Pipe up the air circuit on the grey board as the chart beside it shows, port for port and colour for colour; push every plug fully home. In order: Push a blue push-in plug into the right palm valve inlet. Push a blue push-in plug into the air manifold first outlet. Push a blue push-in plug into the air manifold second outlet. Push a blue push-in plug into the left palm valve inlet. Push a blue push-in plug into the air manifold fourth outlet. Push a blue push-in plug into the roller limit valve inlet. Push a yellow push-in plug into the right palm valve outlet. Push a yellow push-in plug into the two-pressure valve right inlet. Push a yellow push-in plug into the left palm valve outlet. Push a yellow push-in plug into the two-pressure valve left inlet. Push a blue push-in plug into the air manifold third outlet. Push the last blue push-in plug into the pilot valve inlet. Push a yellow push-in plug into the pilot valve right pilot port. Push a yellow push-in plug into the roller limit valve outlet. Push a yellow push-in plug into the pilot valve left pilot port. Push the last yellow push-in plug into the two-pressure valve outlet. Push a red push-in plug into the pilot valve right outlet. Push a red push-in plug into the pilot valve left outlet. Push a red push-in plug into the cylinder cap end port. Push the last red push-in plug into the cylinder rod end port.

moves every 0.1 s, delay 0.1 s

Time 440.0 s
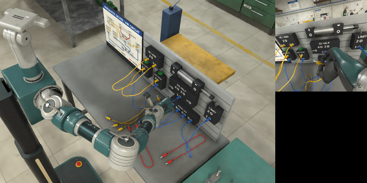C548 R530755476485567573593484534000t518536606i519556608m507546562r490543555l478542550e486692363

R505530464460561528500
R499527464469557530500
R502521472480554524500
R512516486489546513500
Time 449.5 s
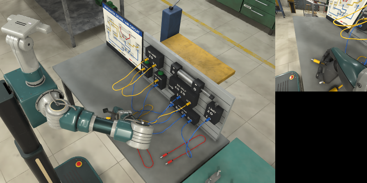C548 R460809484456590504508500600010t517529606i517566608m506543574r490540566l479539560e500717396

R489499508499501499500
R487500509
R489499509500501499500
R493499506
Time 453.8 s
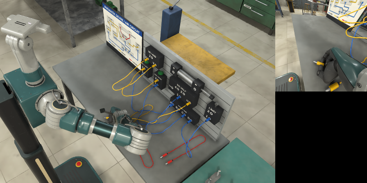C548 R456814487457590505510500599000t518536605i519556607m507544566r490540559l479540553e498727396

R505477498500507500500t502514492i503486492m500501498r499501498l500501498
R510474494500512500500t501510495i502490495m500501498l500501498
R518474490499519500500t501508496i502492496
R524476487499526500500r500501499
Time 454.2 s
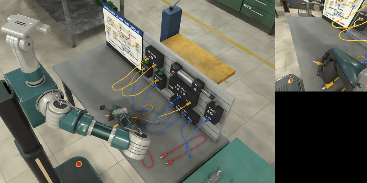C548 R458806486457590509519500598000t518536606i519556608m507545563r490542556l478542551e497726388

R530478485499531499500r500502499
R533479484500534499500t501511495i501490494
R534480484500535500500t501513493i501488492r500501500
R534481483499535500500t502515492i502486491
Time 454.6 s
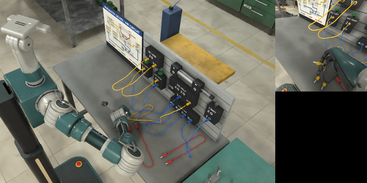C548 R471796480464590524558501582000t518535606i520556608m507545563r490543555l478542550e489726372

R534481483499535500500t502516490i502485490
R535481483499535500500t503518489i503483489e496491491
R538481482499534500500t503519488i504483488
R541481481499533500500
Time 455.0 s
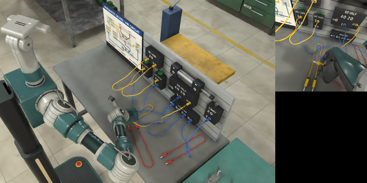C548 R486788474479590538590502544000t518536606i519556608m507545563r490543556l478542550e485724365

R544481480499532501500
R546481479499532501500
R548481478499531501500
R549482478499531501500
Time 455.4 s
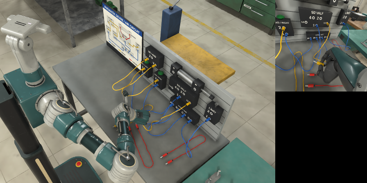C548 R506780465498590543600504498000t518536606i519556608m507545563r490543556l478542550e485721364

R549481478500530500500t502516490i504484489
R548481479500529500500t502517490i504483489e507496509
R548481479500526501500t502516490i504484489e507495509
R548480480500522501500t502517489i504483488e507496509
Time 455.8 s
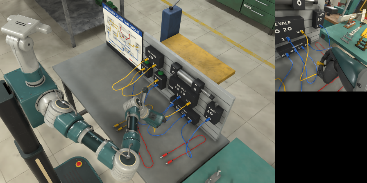C548 R528772456515590540589505456000t518536606i519556608m507545563r490543556l478542550e487719366

R547480479499517501500t502516490i504484489e505496507
R546479479500514501500t501512494i503488493m500501499r500500499
R545480480500511500500t501508496i502492495
R544481482500510500500
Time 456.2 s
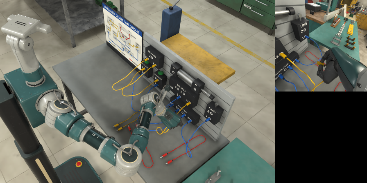C548 R549764447523591535574507433000t518536606i519556608m507545562r490543556l478542550e489717369

R543482485500508500500t501509495i502491494
R541485489501507500500t501511494i502489493m500499501
R537491497500506500500t501513493i502487492r500500501
R532497505500504500500t501515492i503486491
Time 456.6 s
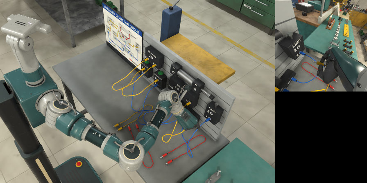C548 R568757440526591533565509425000t518535606i519556608m507545562r490543555l478542550e492717374

R525502511500502499500t502517490i504484489
R518503512t502519489i504482488e508501520
R511503510
R506502506t501514492i503486491r499500499
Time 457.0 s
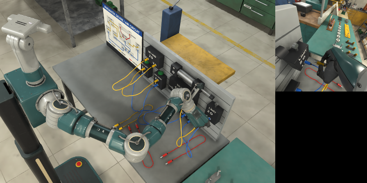C548 R580757443527591532562509422000t518536606i519556607m507545563r490543556l478542550e496718384

R502501503t501509495i502490494m500501499r499501499
Rt501508496i502491495
hold
Rm500500501
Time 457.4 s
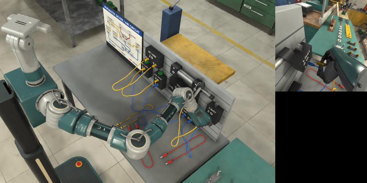C548 R582758445528591532562508422000t518535606i519556608m507546562r489544555l478542550e497718386

hold
hold
hold
R498499500
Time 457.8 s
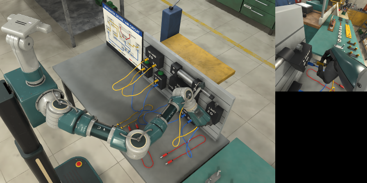C548 R582758445528591532562508422001t518535606i519556608m507546563r489544555l478542550e497718386

hold
hold
hold
hold
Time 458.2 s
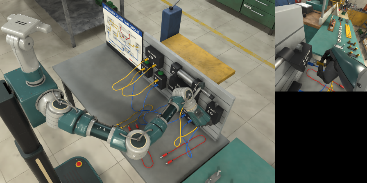C548 R582758445528591532562508422001t518535606i519556608m507546563r489544555l478542550e497718386

hold
hold
hold
hold
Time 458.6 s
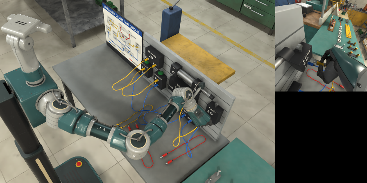C548 R582758445528591532562508422001t518535606i519556608m507546563r489544555l478542550e497718386

hold
hold
hold
hold
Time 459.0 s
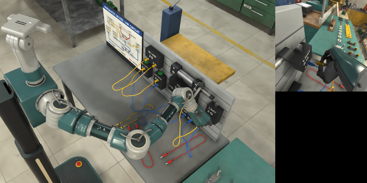C548 R582758445528591532562508422001t518535606i519556608m507546563r489544555l478542550e497718386

R503498504499501501500
R507498508499503501500
R509498510499503502500
R508498509499503501500
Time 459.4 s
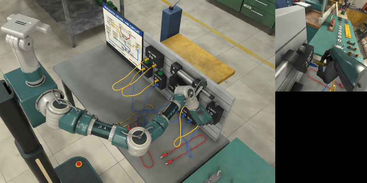C548 R585758447527591530560509420001t518535606i519556608m507546563r489544555l478542550e499719392

R506497506
R503498503
Rt502509495i501490494r500499500l500500501
Rt503512494i502489493
